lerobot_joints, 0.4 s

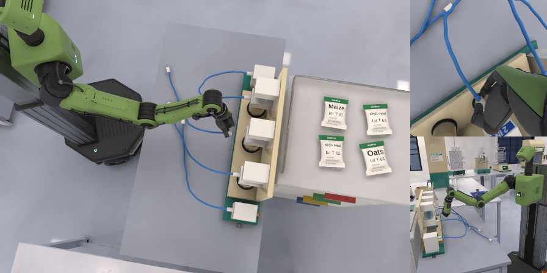R joints 55 20 69 -105 -103, 642 -421 166, 20 -80 -57, 22 60 -77, 3, tips 17 35 106, 18 59 108, 6 45 62, -10 44 55. Torso joints 600. Base. Camera 488 -712 1533, 4 22 -97, 97 -23 -1
{"j1.pos": 55.3, "j2.pos": 19.7, "j3.pos": 68.5, "j4.pos": -104.7, "j5.pos": -103.3, "grip.pos": 3, "thumb_x.pos": 17.2, "thumb_y.pos": 34.6, "thumb_z.pos": 105.8, "index_x.pos": 18.1, "index_y.pos": 59.5, "index_z.pos": 107.8, "middle_x.pos": 6.4, "middle_y.pos": 45.1, "middle_z.pos": 61.8, "ring_x.pos": -10.1, "ring_y.pos": 44.1, "ring_z.pos": 54.9, "t1.pos": 599.6, "forward.pos": 0.0, "left.pos": 0.0, "turn_left.pos": 0.0}

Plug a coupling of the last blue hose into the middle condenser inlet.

{"j1.pos": 60.0, "j2.pos": 19.5, "j3.pos": 59.2, "j4.pos": -99.6, "j5.pos": -104.1, "grip.pos": 0, "thumb_x.pos": 19.8, "thumb_y.pos": 53.7, "thumb_z.pos": 95.2, "index_x.pos": 23.1, "index_y.pos": 39.4, "index_z.pos": 92.7, "middle_x.pos": 6.4, "middle_y.pos": 44.9, "middle_z.pos": 62.4, "ring_x.pos": -10.0, "ring_y.pos": 43.7, "ring_z.pos": 55.2, "t1.pos": 599.6, "forward.pos": 0.0, "left.pos": 0.0, "turn_left.pos": 0.0}
